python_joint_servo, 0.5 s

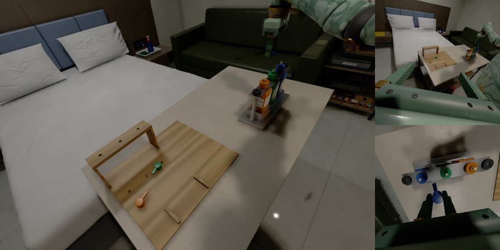R joints -39 46 90 71 100 -141 31, -21 -756 236, 1 0 -100, 74 67 1, 24. L joints 38 51 -25 125 -93 69 -54, 394 108 425, 14 -93 -35, -99 -13 -6, 110. Torso joints 434. Base. Camera 350 -117 509, -1 -74 -67, -99 12 -12
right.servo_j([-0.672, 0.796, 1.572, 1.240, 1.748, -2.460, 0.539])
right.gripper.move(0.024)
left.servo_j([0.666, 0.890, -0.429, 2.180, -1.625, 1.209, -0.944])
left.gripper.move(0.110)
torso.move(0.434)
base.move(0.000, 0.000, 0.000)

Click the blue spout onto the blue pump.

right.servo_j([-0.667, 0.819, 1.646, 1.069, 1.567, -2.335, 0.322])
right.gripper.move(0.000)
left.servo_j([0.666, 0.890, -0.430, 2.180, -1.626, 1.209, -0.945])
